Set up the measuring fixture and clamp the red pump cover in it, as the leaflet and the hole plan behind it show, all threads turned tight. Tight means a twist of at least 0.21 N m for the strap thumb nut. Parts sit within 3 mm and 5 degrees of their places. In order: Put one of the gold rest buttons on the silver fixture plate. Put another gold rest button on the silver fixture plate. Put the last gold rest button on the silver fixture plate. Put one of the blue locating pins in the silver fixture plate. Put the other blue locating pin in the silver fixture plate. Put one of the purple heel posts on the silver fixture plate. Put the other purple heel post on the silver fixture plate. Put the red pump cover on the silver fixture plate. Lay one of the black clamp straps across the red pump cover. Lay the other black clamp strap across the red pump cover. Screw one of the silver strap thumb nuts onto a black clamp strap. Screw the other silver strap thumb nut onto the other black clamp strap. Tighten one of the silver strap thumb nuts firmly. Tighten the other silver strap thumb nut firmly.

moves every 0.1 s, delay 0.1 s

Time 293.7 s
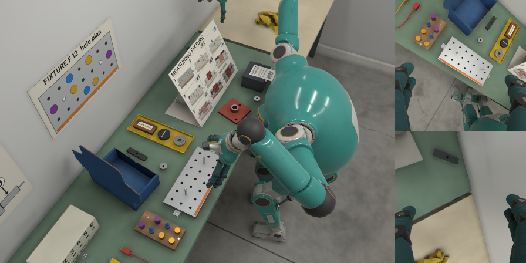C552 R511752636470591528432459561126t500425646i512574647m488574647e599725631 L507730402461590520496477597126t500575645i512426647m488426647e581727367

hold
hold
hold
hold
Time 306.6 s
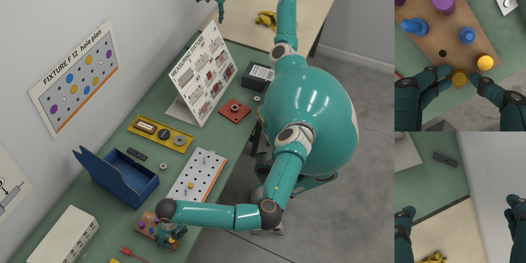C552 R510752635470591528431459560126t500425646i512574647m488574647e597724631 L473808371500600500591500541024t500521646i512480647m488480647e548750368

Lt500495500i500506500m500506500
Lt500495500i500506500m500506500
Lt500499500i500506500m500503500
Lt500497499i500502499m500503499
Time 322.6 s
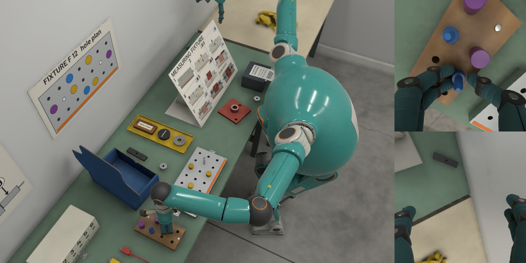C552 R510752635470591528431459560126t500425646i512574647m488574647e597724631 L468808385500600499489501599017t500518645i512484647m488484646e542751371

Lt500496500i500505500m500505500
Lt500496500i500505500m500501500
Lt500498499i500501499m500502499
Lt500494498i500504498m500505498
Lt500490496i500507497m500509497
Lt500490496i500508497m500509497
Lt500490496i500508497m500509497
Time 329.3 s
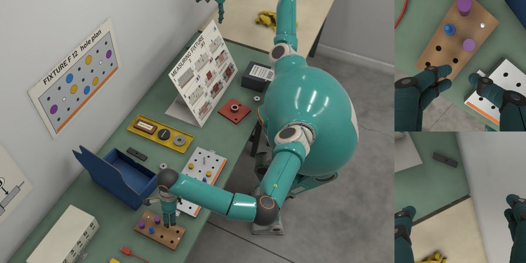C552 R510752635470591528431459560126t500425646i512574647m488574647e597725631 L469797387497600497489502599024t500521645i512480647m488480647e544748371

L498524498500500499500
L500517499
L500509500
L500505500
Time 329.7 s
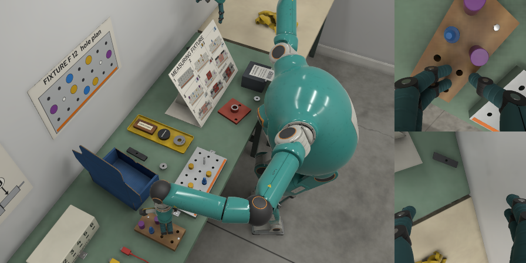C552 R510752635470591528431459560126t500425646i512574647m488574647e597724631 L468807385500600499489501599024t500521645i512480647m488480647e542751371

hold
hold
hold
Lt500501501
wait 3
L500501500
hold
hold
L500500500501500500500t500502501
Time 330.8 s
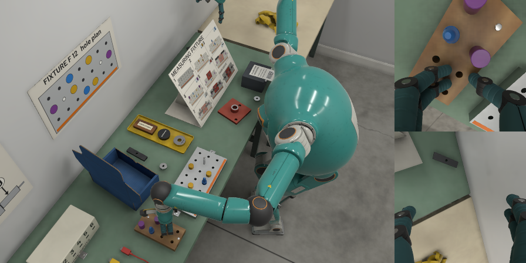C552 R510752635470591528431459560126t500425646i512574647m488574647e597724631 L468808385500600499489501599023t500520645i512480647m488480647e542751371

L500499500
L500498500501500500500t500502500
hold
Lt500500499
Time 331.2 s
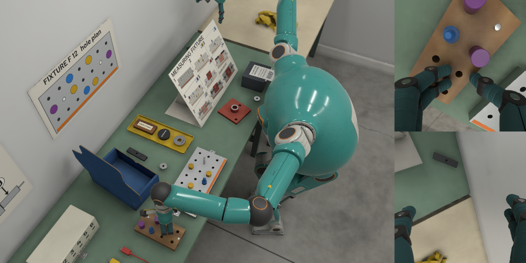C552 R510752635470591528431459560126t500425646i512574647m488574647e597724631 L468808385500600500489500599025t500522646i512480647m488480647e542751371

Lt500499500
L499499500t500499500
L500490500
L500480501
L500471500
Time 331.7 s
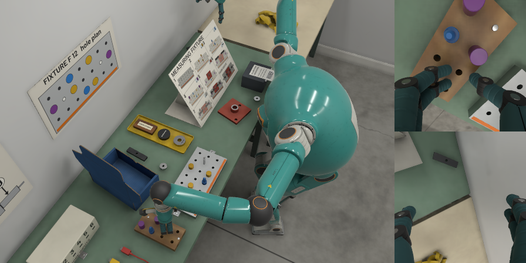C552 R510752635470591528431459560126t500425646i512574647m488574647e597724631 L468805385500600500489500599024t500522646i512480647m488480647e542751371

L500467500
L500471500
L501479500
L500489500
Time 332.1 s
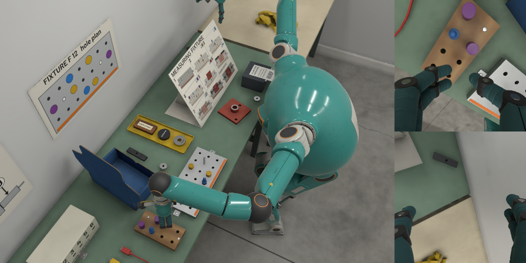C552 R510752635470591528431459560126t500425646i512574647m488574647e597724631 L468792385500600500489500599024t500521646i512480647m488480647e541748372

hold
hold
hold
L501501501
L504503503500498500500
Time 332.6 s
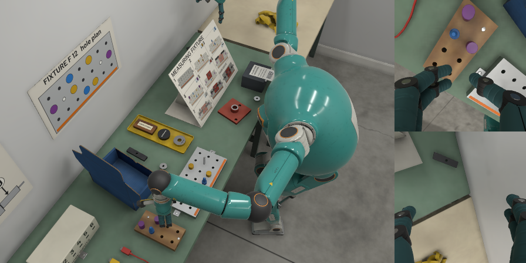C552 R510752635470591528431459560126t500425646i512574647m488574647e597724631 L468790386500600500489500599024t500521646i512480647m488480647e540747373

L510507507500495501500
L516512511500493501500
L521514514500493500500
L521514513500493499500
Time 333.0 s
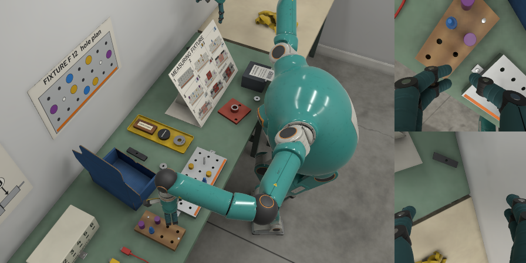C552 R510752635470591528431459560126t500425646i512574647m488574647e597724631 L473794389499600500482500598024t500521646i512480647m488480647e545746370

L517510510500494499500
L509505506
hold
L500500500501500500500
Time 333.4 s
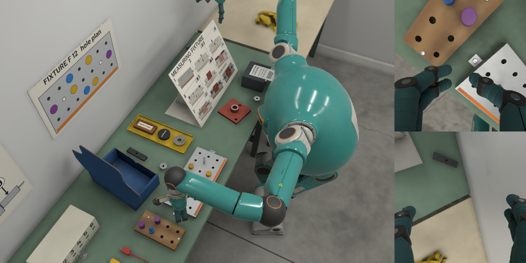C552 R510752635470591528431459560126t500425646i512574647m488574647e597724631 L479798393500600499475501597024t500521646i512480647m488480647e550745368

hold
hold
hold
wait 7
L494500497501500501500
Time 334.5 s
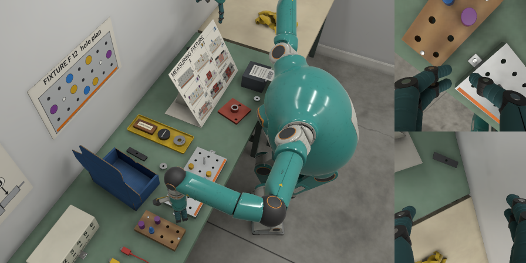C552 R510752635470591528431459560126t500425646i512574647m488574647e597724631 L479798393500600500475500597024t500521646i512480647m488480647e550745368

L486500492502501503500
L477500487503501505500
L470499484505501507500
L466499482506502508500
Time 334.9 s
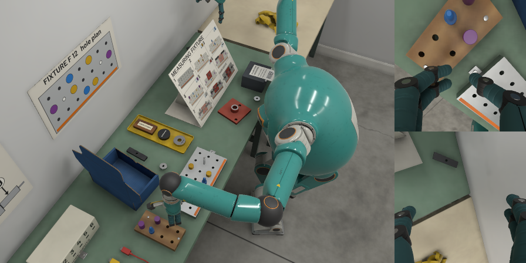C552 R510752635470591528431459560126t500425646i512574647m488574647e597724631 L470797388493600505477493597024t500521646i512480647m488480647e547747369

L467499482505502508500
L471499484504501507500
L477501488503501505500
L486507492
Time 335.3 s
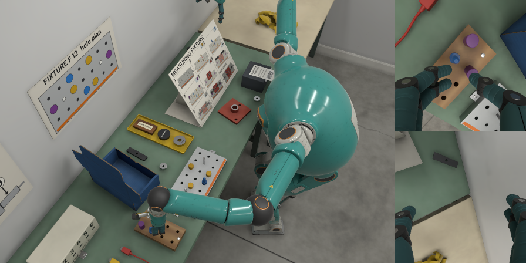C552 R510752635470591528431459560126t500425646i512574647m488574647e597724631 L458797382485598512480485597024t500521646i512480647m488480647e542750371

L494513496498500499500
L498516499495499496500e492502504
L498516501493500493500
L496513502492500490500
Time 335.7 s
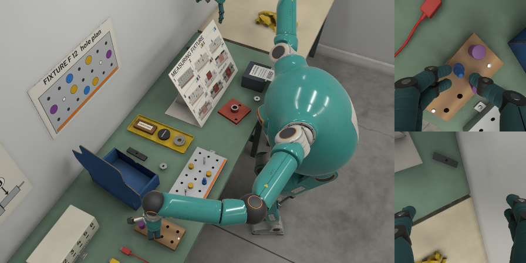C552 R510752635470591528431459560126t500425646i512574647m488574647e597725631 L455803380488599508479489597024t500521646i512480647m488480647e538752373

L495511503493500489500
L496508502496500493500
L499506501
hold
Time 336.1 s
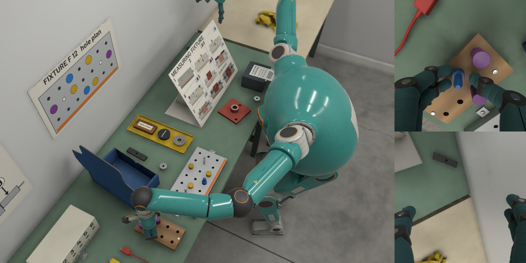C552 R510752635470591528431459560126t500425646i512574647m488574647e597725631 L454807381500600500479500598024t500521646i512480647m488480647e529755380

hold
hold
hold
L499502499499500500500t500495500i500505500m500506500
L499504499498500499500
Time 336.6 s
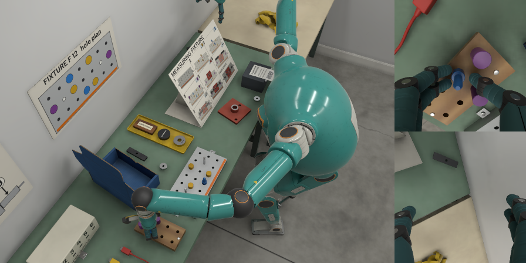C552 R510752635470591528431459560126t500425646i512574647m488574647e597725631 L454808381500600500479500598022t500520646i512481647m488481647e529755380

Lt500495500i500505500
Lt500495500i500505500m500506500
Lt500495500i500505500m500506500
Lt500499500i500505500m500501500
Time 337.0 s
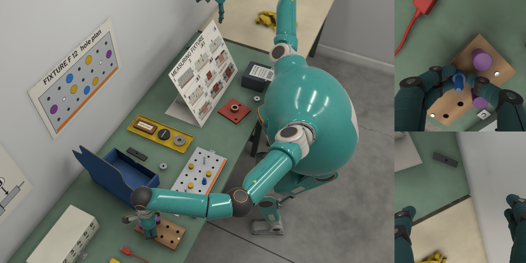C552 R510752635470591528431459560126t500425646i512574647m488574647e597725631 L454808381500600499479501598013t500516646i512487647m488486648e528756380

Lt500498499i500501500m500503499
Lt500493497i500503498m500506497
Lt500489496i500506497m500509497
Lt500487495i500508497m500510496
Li500507497
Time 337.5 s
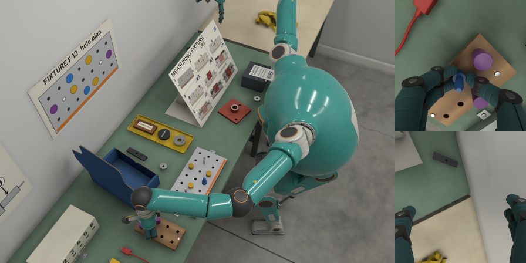C552 R510752635470591528431459560126t500425646i512574647m488574647e597725631 L454808381501600499479501598010t500515645i512488646m488487647e528756380

hold
L500500499
L500499499
L500496500
L500492501
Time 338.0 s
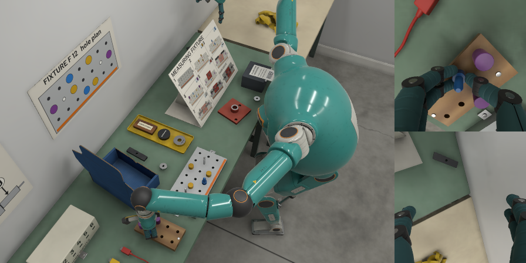C552 R510752635470591528431459560126t500425646i512574647m488574647e597725631 L454808380501600499479502598010t500515645i512488646m488487647e528755380

L500491501
L501491500501500501500
L502491499503500505500
L503491498505500508500
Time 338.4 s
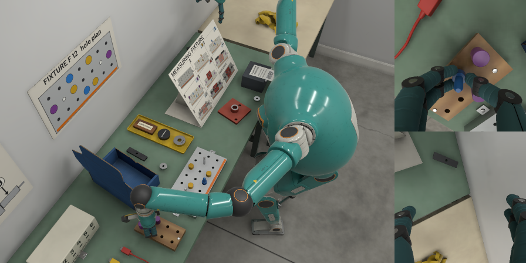C552 R510752635470591528431459560126t500425646i512574647m488574647e597725631 L454804381499600500479500598010t500515645i512488646m488487647e530754379

L504491497507500510500
L504491498507500510500
L502487499506500507500
L500484501504500504500
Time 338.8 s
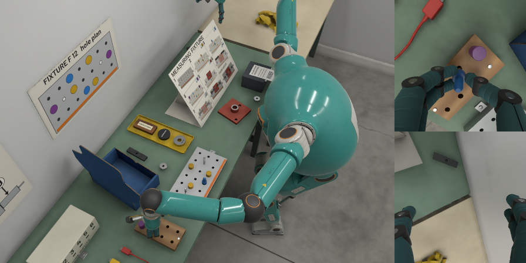C552 R510752635470591528431459560126t500425646i512574647m488574647e597725631 L455800380485599509480488597010t500515645i512488646m488487647e539751373

L501484506502501503500
L506484512500503502500
L512486522497507502500
L516490532494511504500
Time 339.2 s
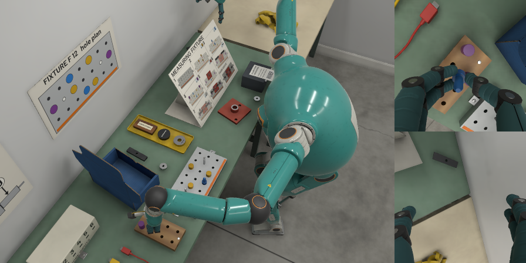C552 R510752635470591528431459560126t500425646i512574647m488574647e597725631 L456793384481598511484486598010t500515645i512488646m488487647e542749371

L519494538493513505500
L521496542493515504500
L522499544493516502500
L522500545493517500500e497497502
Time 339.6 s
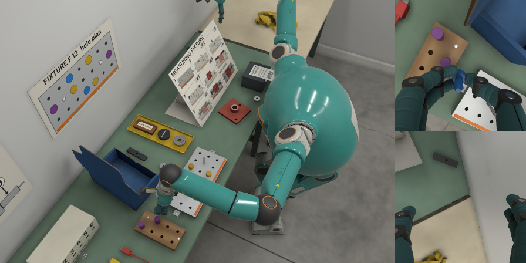C552 R510752635470591528431459560126t500425646i512574647m488574647e597725631 L465790401477597505505496600010t500515645i512488646m488487647e547746369

L522502545493517498500e492499504
L521505543494516496500e485503507
L519508538496515491500
L515510533498513488500
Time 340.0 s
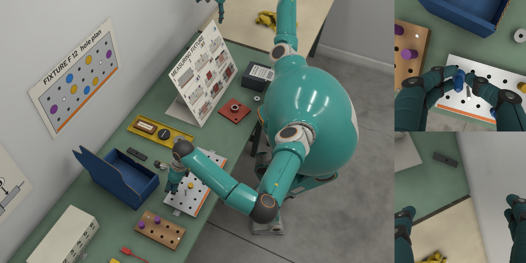C552 R510752635470591528431459560126t500425646i512574647m488574647e597725631 L474792418480598501527505596010t500515645i512488646m488487647e544746371

L511515527499510487500
L508519520499508488500
L505520512500505492500
L503519505
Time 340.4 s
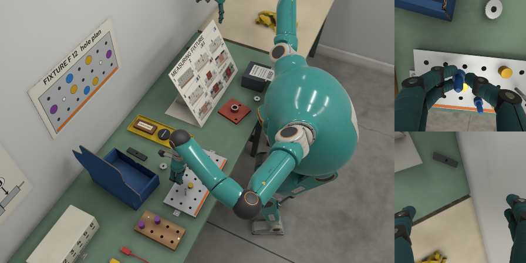C552 R510752635470591528431459560126t500425646i512574647m488574647e597725631 L479798430497600500543501590010t500515645i512488646m488487647e533751377

L501511501
L500503501500500500500
hold
L500500500
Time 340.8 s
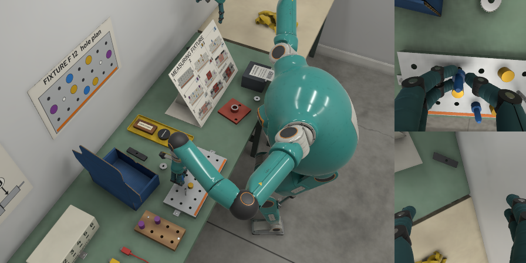C552 R510752635470591528431459560126t500425646i512574647m488574647e597724631 L480803431500600500544500590010t500515645i512488646m488487647e532753377

hold
L500502500499500501500
L500504500
L500506500499500501500
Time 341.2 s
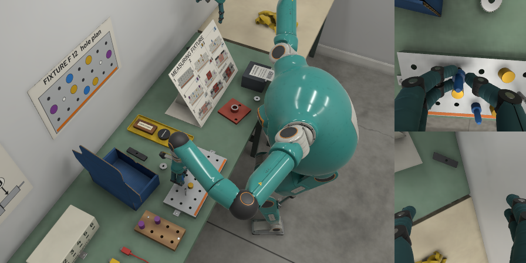C552 R510752635470591528431459560126t500425646i512574647m488574647e597724631 L480803431499600499544501590010t500515645i512488646m488487647e532753377

L500507500
L500507500
L500507500
L500507500
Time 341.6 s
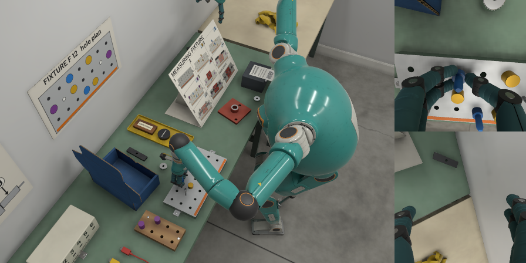C552 R510752635470591528431459560126t500425646i512574647m488574647e597724631 L480806431499600499544502590010t500515645i512488646m488487647e532754377

L500506500
hold
L500502500
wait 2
L500501500t500495498i500504499m500505498
Lt500501500i500501500m500501500
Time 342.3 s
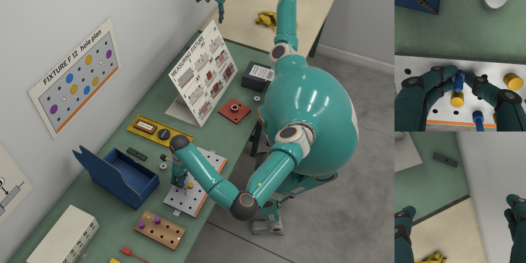C552 R510752635470591528431459560126t500425646i512574647m488574647e597724631 L480808431499600499544502590010t500514645i512488646m488487647e532755377

L500500500t500502500i500499500m500499500
L500498500t500503500i500497500m500497500
L500493500t500503500i500496500m500496500
L500487500t500506500i500493500m500492500
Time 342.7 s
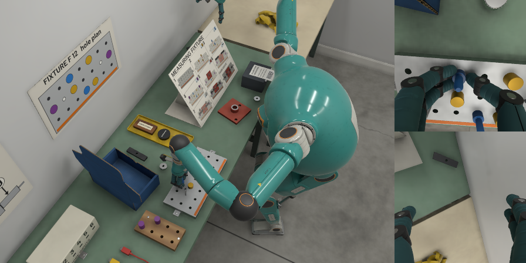C552 R510752635470591528431459560126t500425646i512574647m488574647e597725631 L480808431499600499544502590014t500517645i512486647m488485647e532755377

L500479500t500504500m500494500
L500473499
L497473494501500501500m500499499
L493477486502500503500i500499500
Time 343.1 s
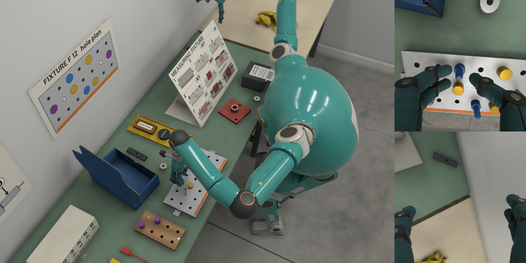C552 R510752635470591528431459560126t500425646i512574647m488574647e597724631 L480799431499600499544502590025t500522645i512480647m488479647e532752378

L488483474504500507500
L484488464505500510500e529487483
L481493457506500512500e533485483
L479496455507500513500
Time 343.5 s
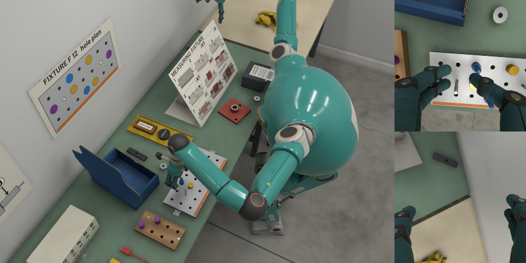C552 R510752635470591528431459560126t500425646i512574647m488574647e597725631 L475791421489599504544501590026t500522645i512479647m488479646e539748373

L479500454507500513500
L479503455506500513500
L480508459506500512500
L483512465505500510500
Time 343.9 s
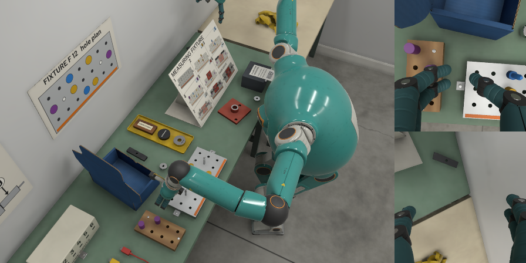C552 R510752635470591528431459560126t500425646i512574647m488574647e597724631 L465791401471595514544500590026t500522645i512479647m488479646e553743368

L489518475503500506500
L494522486501500503500
L497523495
L499522499
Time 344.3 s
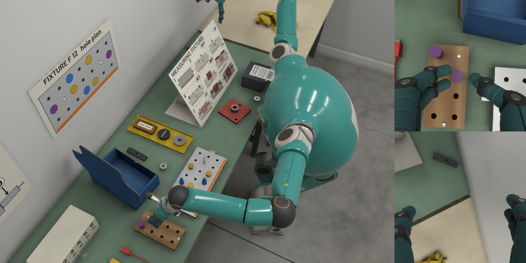C552 R510752635470591528431459560126t500425646i512574647m488574647e597724631 L460798390462590519544500590026t500522645i512479647m488479646e556743366

L500518500
L500512501
L500506501
hold
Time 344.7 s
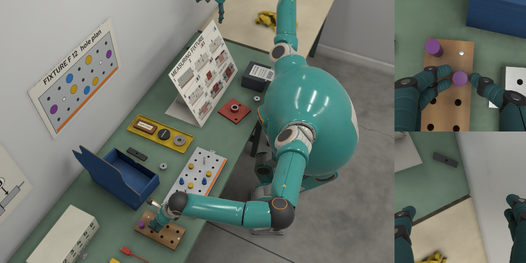C552 R510752635470591528431459560126t500425646i512574647m488574647e597724631 L460806390461590519544500590026t500522645i512479647m488479646e556744366

L500500500
hold
Lt500496500i500504500m500503500
L501500500t500495500i500505500m500504500
Lt500495500i500505500m500504500
Lt500495500i500505500m500504500
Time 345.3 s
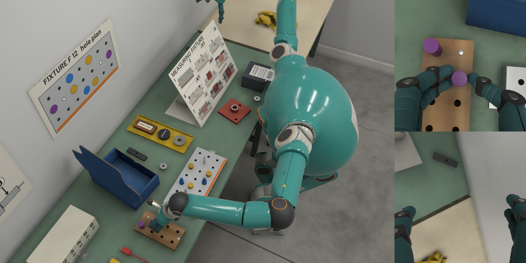C552 R510752635470591528431459560126t500425646i512574647m488574647e597724631 L460806390461590519544500590019t500518645i512483647m488481646e556744366

Lt500495500i500505500m500504500
Lt500501500i500501500m500504500
Lt500497498i500503498m500502499
Lt500492496i500506497m500504498
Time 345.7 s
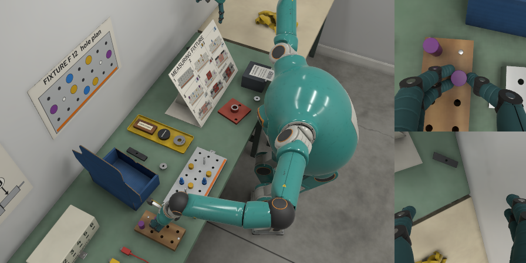C552 R510752635470591528431459560126t500425646i512574647m488574647e597724631 L460806390461590519544500590016t500517646i512484647m488484647e556744366

Lt500487495i500509496m500506497
L500499500m500507498
L500496500i500508497
L500491500t500490496
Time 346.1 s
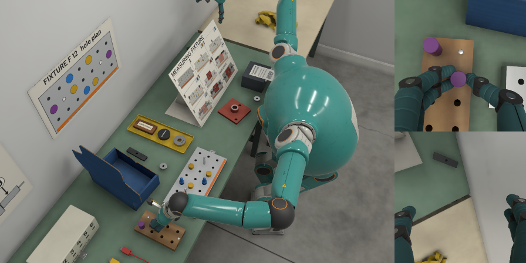C552 R510752635470591528431459560126t500425646i512574647m488574647e597724631 L460806390462590519544500590013t500515645i512485646m488484646e556744366

L500485501m500508497
L502476502500501500500
L504470503500503500500
L510473508499507499500
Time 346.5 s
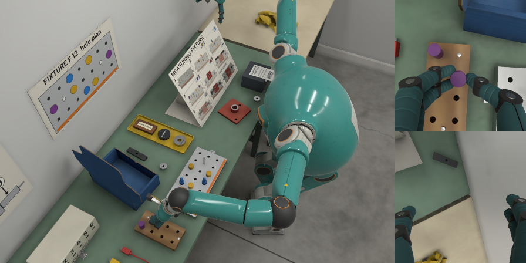C552 R510752635470591528431459560126t500425646i512574647m488574647e597724631 L461796390462590519545500589013t500515645i512485646m488484646e557742366

L518480515499512498500
L525487523499516498500
L530494527498518498500
L530501527498517497500
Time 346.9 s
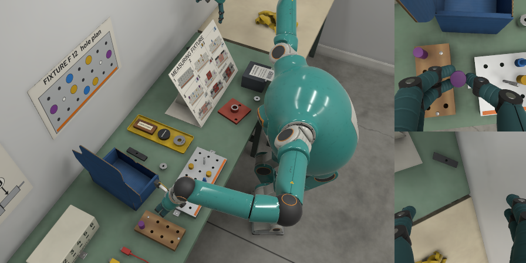C552 R510752635470591528431459560126t500425646i512574647m488574647e597724631 L469790398468591524561500579013t500515645i512485646m488484646e560739366

L527506524499516497500
L520513518499512498500
L513518512499507499500
L506520505
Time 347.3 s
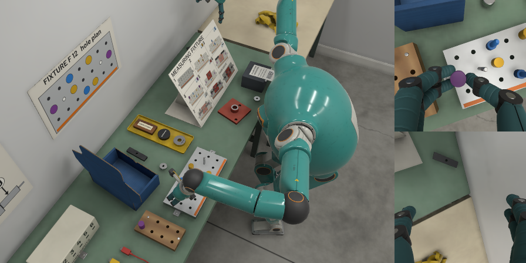C552 R510752635470591528431459560126t500425646i512574647m488574647e597724631 L480794407476593528576500565013t500515645i512485646m488484646e564735366

L501519501
L500512500
hold
hold
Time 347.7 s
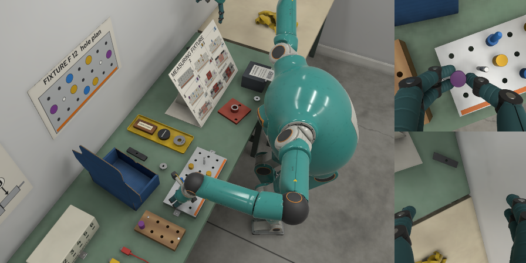C552 R510752635470591528431459560126t500425646i512574647m488574647e597725631 L481801408476593528577500564013t500515645i512485646m488484646e564736366

hold
L500502499502500500500
L500504499504500500500
L500506500
L500506500
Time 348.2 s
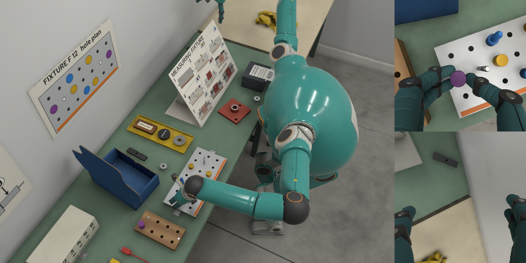C552 R510752635470591528431459560126t500425646i512574647m488574647e597724631 L481802408476592531577498564013t500515645i512485646m488484646e565736366

L500507500
L500507500
L500507500
L500506500
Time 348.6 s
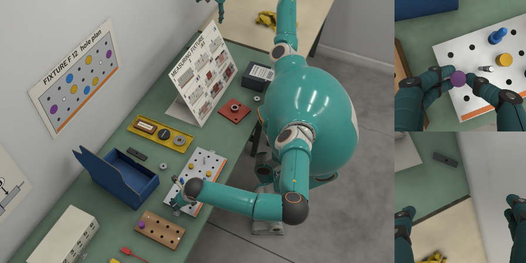C552 R510752635470591528431459560126t500425646i512574647m488574647e597724631 L481805408476592531577498564013t500515645i512485646m488484646e564736366

hold
hold
hold
Lt500495499i500504499m500504499
L500499500t500501500i500501500m500501500
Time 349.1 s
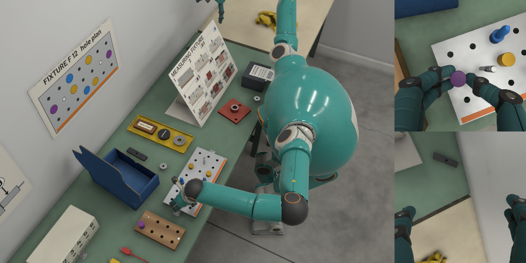C552 R510752635470591528431459560126t500425646i512574647m488574647e597724631 L481806408476592531577498564013t500515645i512485646m488484646e564737366

L500498500t500501500i500498500m500498500
L500497500t500502500i500497500m500497500
L500492500t500503500i500496500m500496500
L500487500
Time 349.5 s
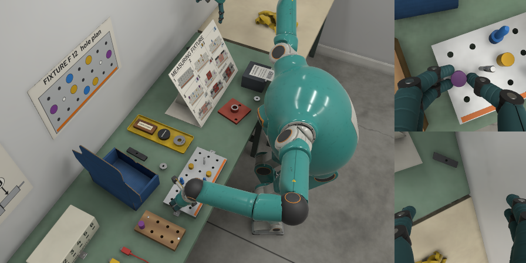C552 R510752635470591528431459560126t500425646i512574647m488574647e597724631 L481805408477592531577498564018t500518646i512483647m488482646e564736366

L500478500t500503500i500497500
L501471499
L502472493t500502500
L502477484501499500500
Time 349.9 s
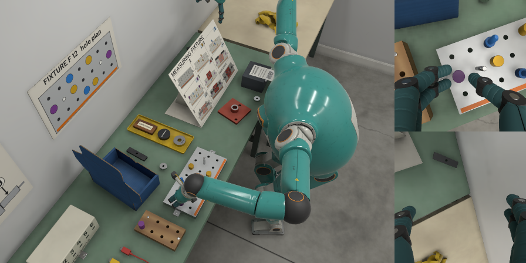C552 R510752635470591528431459560126t500425646i512574647m488574647e597724631 L481797408476592531577498564024t500521646i512480647m488479647e566735366

L503484470501497501500
L504489458500495501500e516491501
L505493451500494501500
L504497449500495501500
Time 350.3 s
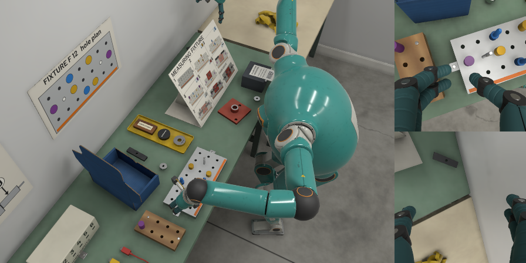C552 R510752635470591528431459560126t500425646i512574647m488574647e597725631 L482788393474592530573499568026t500522646i512479647m488479647e573730367

L499500452500495501500
L493500459500495500500
L485500471500495500500
L476501484500496501500
